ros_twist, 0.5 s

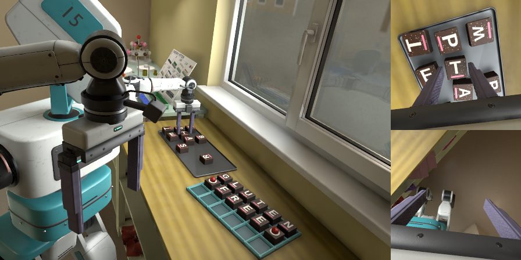R 401 -183 369, 0 0 -100, 0 -100 0, 128. L 18 761 44, 0 0 -100, 66 76 0, 54. Base. Camera 717 -503 726, -41 81 -42, 87 49 10

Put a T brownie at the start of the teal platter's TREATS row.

right_twist: {linear: {x: 0.000, y: 0.000, z: 0.000}, angular: {x: 0.00, y: 0.00, z: 0.00}}
right_gripper: {position: 0.128}
left_twist: {linear: {x: 0.001, y: 0.000, z: -0.009}, angular: {x: 0.00, y: 0.00, z: 0.01}}
left_gripper: {position: 0.054}
cmd_vel: {linear: {x: 0.000, y: 0.000}, angular: {z: 0.000}}
